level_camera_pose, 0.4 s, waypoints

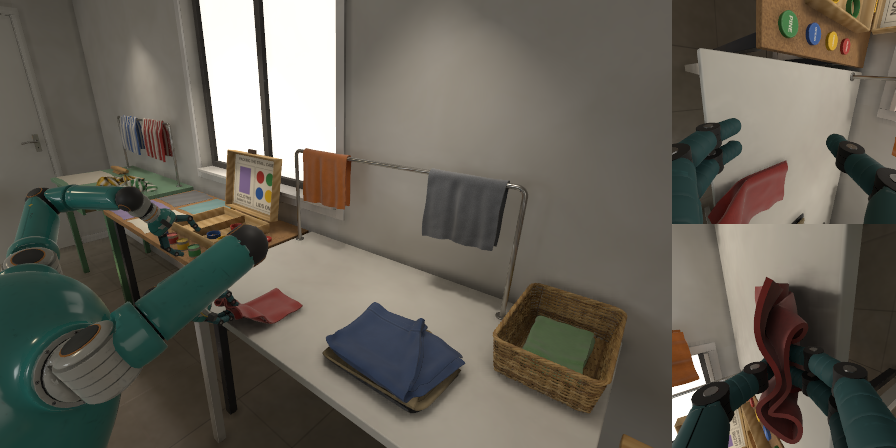R -308 621 915, 56 52 65, -35 85 -39, 2, tips 0 -12 146, 12 8 147, -12 6 147. L -500 493 1124, 41 77 49, 50 -64 58, 79, tips 0 49 146, 12 -48 147, -12 -48 147. Base. Camera 695, 0 36 93, 100 0 0
R423655479556552565465585461002t500500500i500500500m500500500 L375623531541577549550436558079t500500500i500500500m500500500 B500500500

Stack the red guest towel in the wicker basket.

R437624494552561560459579454000t500534478i500474486m500473485 L375623531541577549550436558080i500499500
